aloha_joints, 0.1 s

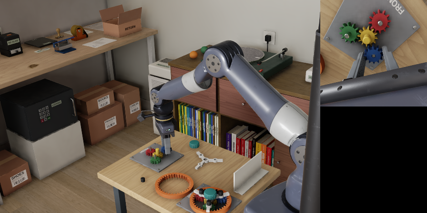R joints -13 64 56 0 61 120, 637 133 837, 0 0 -100, 96 -29 0, 39. Torso joints 508. Base. Camera -570 826 1670, 79 -44 -43, -52 -85 -7
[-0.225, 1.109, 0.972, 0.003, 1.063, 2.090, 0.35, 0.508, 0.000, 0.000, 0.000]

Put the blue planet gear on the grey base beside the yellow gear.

[-0.225, 1.118, 0.970, 0.004, 1.056, 2.089, 0.26, 0.508, 0.000, 0.000, 0.000]
